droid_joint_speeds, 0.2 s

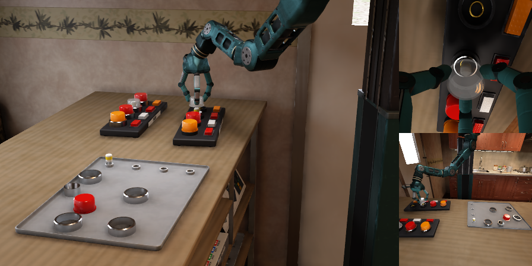R joints 63 42 63 23 -72 144, 374 -490 935, 0 1 -100, -88 47 0, 42, tips 0 -29 152, 25 15 152, -26 15 152. Torso joints 730. Base. Camera 390 1317 1405, -1 -95 -31, -100 2 -1

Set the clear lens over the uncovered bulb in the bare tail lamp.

[0.00, -0.02, 0.03, -0.01, 0.02, 0.00, 0.81, 0.000, 0.000, 0.000, 0.000, 0.000, 0.000, 0.000, 0.000, 0.000, 0.000, 0.000, 0.000, 0.00]
